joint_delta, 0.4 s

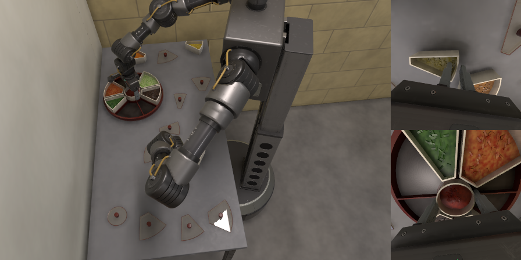R joints 75 -11 -121 41 -60 11 102, 581 -23 48, 0 0 -100, 73 -68 0, 79. L joints 51 63 -101 126 -59 -40 -20, 258 365 41, 0 0 -100, 29 -96 0, 20. Torso joints 914. Base. Camera 69 909 1257, 11 -53 -84, -98 -19 0

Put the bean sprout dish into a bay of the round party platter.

R496498498493503502498490 L500499501499500501500480 B500500500
